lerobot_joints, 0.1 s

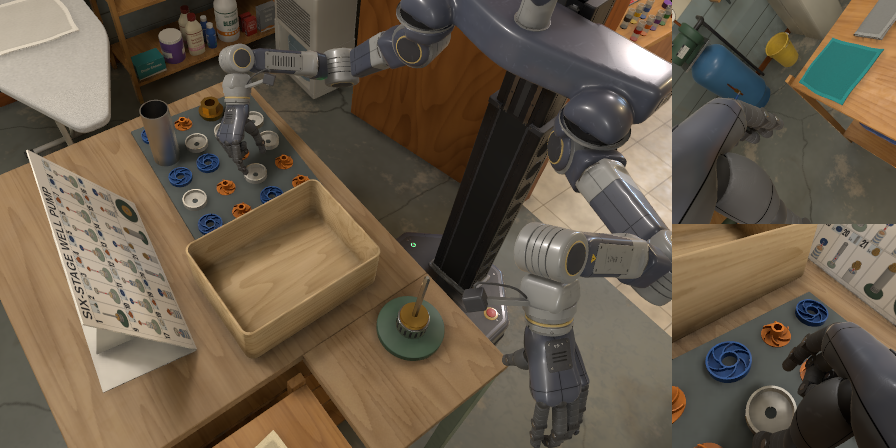R joints 78 49 -55 82 81 -90 -24, 449 -367 66, -15 40 -90, 94 35 0, 43, tips 15 7 125, 15 86 125, 6 44 74, -10 40 66, -21 39 60. L joints 52 101 -61 69 51 -109 63, 557 437 331, -1 0 -100, -50 -87 0, 96, tips 15 12 123, 21 -106 124, 4 -106 125, -13 -107 122, -28 -104 102. Torso joints 580. Base. Camera 965 438 1126, -42 -41 -81, -74 67 5
{"right_j1.pos": 78.1, "right_j2.pos": 48.6, "right_j3.pos": -55.0, "right_j4.pos": 82.0, "right_j5.pos": 81.0, "right_j6.pos": -90.2, "right_j7.pos": -23.6, "right_grip.pos": 44, "right_thumb_x.pos": 15.3, "right_thumb_y.pos": 7.0, "right_thumb_z.pos": 124.7, "right_index_x.pos": 15.3, "right_index_y.pos": 85.7, "right_index_z.pos": 125.4, "right_middle_x.pos": 6.2, "right_middle_y.pos": 43.5, "right_middle_z.pos": 74.5, "right_ring_x.pos": -9.9, "right_ring_y.pos": 40.0, "right_ring_z.pos": 66.1, "right_little_x.pos": -21.5, "right_little_y.pos": 38.8, "right_little_z.pos": 59.8, "left_j1.pos": 51.7, "left_j2.pos": 100.6, "left_j3.pos": -60.9, "left_j4.pos": 69.1, "left_j5.pos": 51.3, "left_j6.pos": -109.0, "left_j7.pos": 63.4, "left_grip.pos": 100, "left_thumb_x.pos": 15.1, "left_thumb_y.pos": 12.0, "left_thumb_z.pos": 123.1, "left_index_x.pos": 21.1, "left_index_y.pos": -105.7, "left_index_z.pos": 124.2, "left_middle_x.pos": 4.0, "left_middle_y.pos": -106.2, "left_middle_z.pos": 125.3, "left_ring_x.pos": -12.5, "left_ring_y.pos": -106.9, "left_ring_z.pos": 121.6, "left_little_x.pos": -28.1, "left_little_y.pos": -104.4, "left_little_z.pos": 102.2, "t1.pos": 580.0, "forward.pos": 0.0, "left.pos": 0.0, "turn_left.pos": 0.0}

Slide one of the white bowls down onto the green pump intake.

{"right_j1.pos": 78.4, "right_j2.pos": 46.2, "right_j3.pos": -55.9, "right_j4.pos": 81.1, "right_j5.pos": 79.3, "right_j6.pos": -88.8, "right_j7.pos": -25.9, "right_grip.pos": 45, "right_thumb_x.pos": 15.3, "right_thumb_y.pos": 6.8, "right_thumb_z.pos": 124.7, "right_index_x.pos": 15.3, "right_index_y.pos": 85.9, "right_index_z.pos": 125.4, "right_middle_x.pos": 6.2, "right_middle_y.pos": 43.6, "right_middle_z.pos": 74.7, "right_ring_x.pos": -10.0, "right_ring_y.pos": 40.1, "right_ring_z.pos": 66.7, "right_little_x.pos": -21.3, "right_little_y.pos": 38.8, "right_little_z.pos": 60.0, "left_j1.pos": 51.7, "left_j2.pos": 100.6, "left_j3.pos": -60.9, "left_j4.pos": 69.1, "left_j5.pos": 51.3, "left_j6.pos": -109.0, "left_j7.pos": 63.4, "left_grip.pos": 100, "left_thumb_x.pos": 15.1, "left_thumb_y.pos": 12.0, "left_thumb_z.pos": 123.1, "left_index_x.pos": 21.1, "left_index_y.pos": -105.7, "left_index_z.pos": 124.2, "left_middle_x.pos": 4.0, "left_middle_y.pos": -106.2, "left_middle_z.pos": 125.3, "left_ring_x.pos": -12.5, "left_ring_y.pos": -106.9, "left_ring_z.pos": 121.6, "left_little_x.pos": -28.1, "left_little_y.pos": -104.4, "left_little_z.pos": 102.2, "t1.pos": 580.0, "forward.pos": 0.0, "left.pos": 0.0, "turn_left.pos": 0.0}
